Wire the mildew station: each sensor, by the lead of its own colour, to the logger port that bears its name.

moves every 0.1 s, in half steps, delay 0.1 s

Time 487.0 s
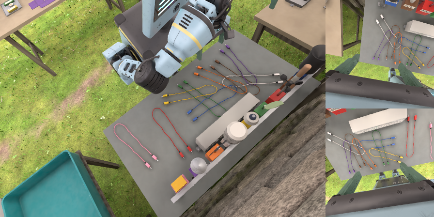C565 R528639374500600501421501438110e472620335 L605635427500600500421500439110e576606493

L505512516498498502500
L507516522e497510522
L509522526498498504500e495510526
L507528530498498504500e499516532
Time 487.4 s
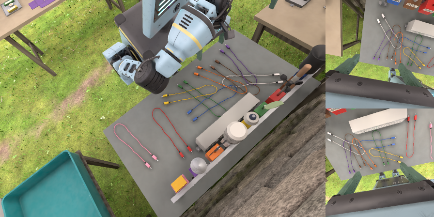C565 R528639374500600501421501438110e472621335 L607637430499600499422498438110e576607496

L509536534496498506500e500524538
L509544536496500506500e500530540
L504552538496500508500e502536542
L501558536494502510500e502540544
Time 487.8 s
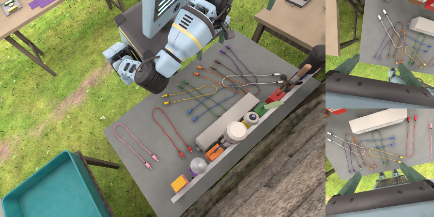C565 R528639374500600501421501438110e472621334 L608646438494600496422493437110e576612504

L499566532494506512500e504546544
L495574526492510512500e508554540
L489580518489512514500e512564539
L484586507487518513500e517572535
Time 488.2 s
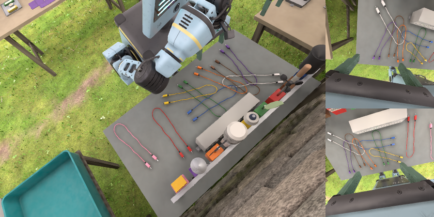C565 R528639374500600501421501438110e472621334 L607663444484598489420481443110e578626515

L478590495483526513500e521578525
L473592481481532513500e527586513
L467592465479540513500e534592501
L460590448478548511500e536590489
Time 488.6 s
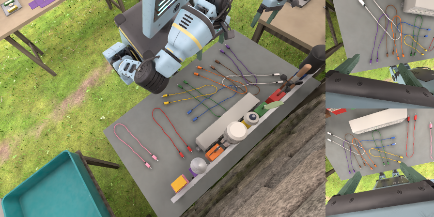C565 R528639374500600501421501438110e472620335 L601683441471594481412466467110e583645519

L451584436476554509500e541594474
L441576426474558505500e542590460
L433564417472560503500e542580448
L425556415472562501500e539572440
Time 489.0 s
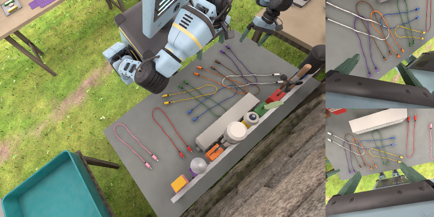C565 R528639374500600500421501438110e472620334 L589700425457588479410459514110e592664510

L419542415472564497500e537558429
L413534420474564495500e535546421
L411526428474564495500e531532417
L413522436476562493500e526526415
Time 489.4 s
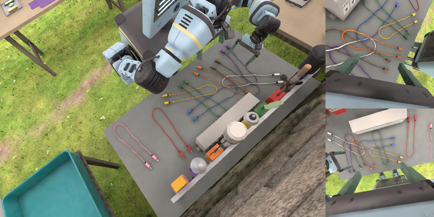C565 R528639374500600501421501438110e472621335 L570708408451586485428469562110e600674493

L416516447476560491500e521512419
L420514457478558491500e517504421
L425512465482554491500e513500422
L431508471484550491500e511494430
